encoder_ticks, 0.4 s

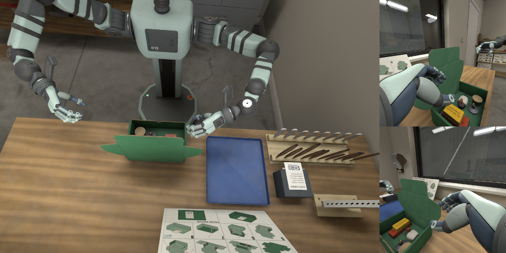R joints 155 31 -21 94 -61 -21 9, 537 -244 1086, 5 82 -58, 96 12 26, 40, tips 13 13 104, 18 66 105, 4 65 105, -10 67 102. L joints 111 56 76 88 19 -41 -38, 554 139 1055, -23 -77 -60, -85 46 -27, 40, tips 12 -13 104, 17 -66 105, 3 -66 105, -11 -66 102. Torso joints 629. Base. Camera 855 89 1687, -41 6 -91, -1 100 7
3809,2401,1811,3120,1351,1814,2149,40,13,13,104,18,66,105,4,65,105,-10,67,102,3312,2688,2915,3045,2266,1576,1611,40,12,-13,104,17,-66,105,3,-66,105,-11,-66,102,629,0,0,2048

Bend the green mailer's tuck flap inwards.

3705,2414,1976,3041,1399,1866,2359,40,13,13,104,18,66,105,4,65,105,-10,67,102,3269,2741,2996,3053,2233,1697,1861,40,12,-14,104,17,-66,105,3,-65,105,-11,-66,102,629,0,0,2048
